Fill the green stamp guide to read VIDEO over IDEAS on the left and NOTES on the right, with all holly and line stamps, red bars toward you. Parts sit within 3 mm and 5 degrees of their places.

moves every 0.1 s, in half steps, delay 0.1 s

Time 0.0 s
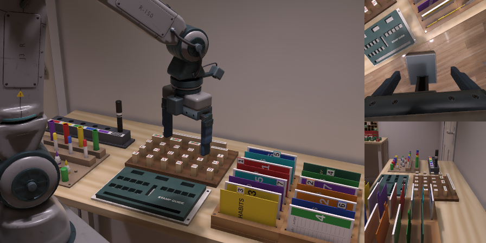C525 R506618474500600501568501427110e440515436

hold
B505500500
B518500500
B533500500
B540500500
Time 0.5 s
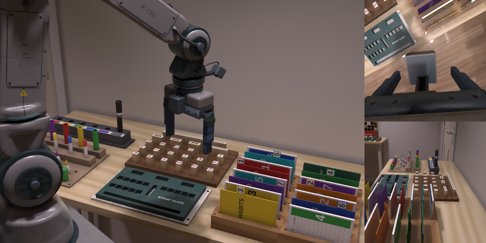C525 R509617477500600501568501427110e442515438

B534500500
B518500500
hold
hold
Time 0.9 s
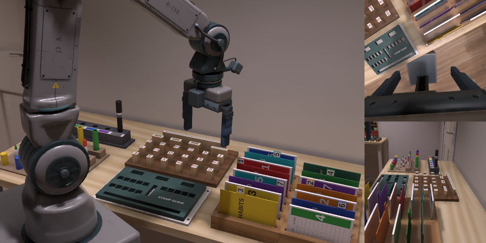C525 R518618485500600501568501427110e451515447

hold
hold
hold
hold
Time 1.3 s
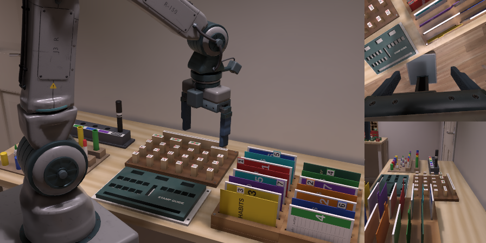C525 R517618485500600501568501427110e451515446

R501500507500496500460
R506500520497488500460
R511500548497470500460
R517500579500454500460
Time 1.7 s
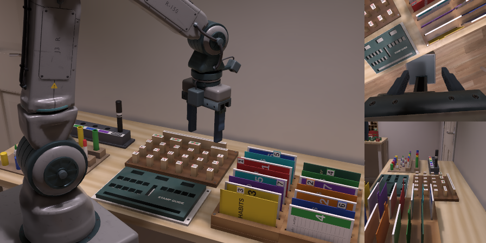C525 R518618487500600500572500431067e452515447

R524500606500438500467
R527500620500428500500
R529502630500422500500
R527504631501422501500
